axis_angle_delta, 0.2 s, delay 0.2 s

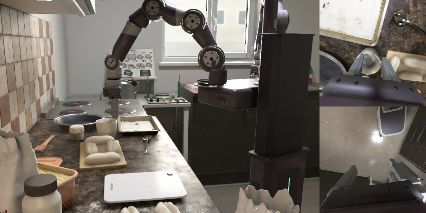R 253 -329 172, 1 -1 -100, -1 100 -1, 94. L 325 496 109, 2 0 -100, -94 34 -2, 50. Base. Camera -895 1025 407, 83 -52 -20, -53 -85 0

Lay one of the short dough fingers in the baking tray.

right position: 0.0 0.0 0.0; rotation: -0.94 -0.35 -0.01 0.1
left position: -5.6 7.0 -1.5; rotation: 0.40 0.19 0.90 1.4
base: 0.0 0.0 0.0
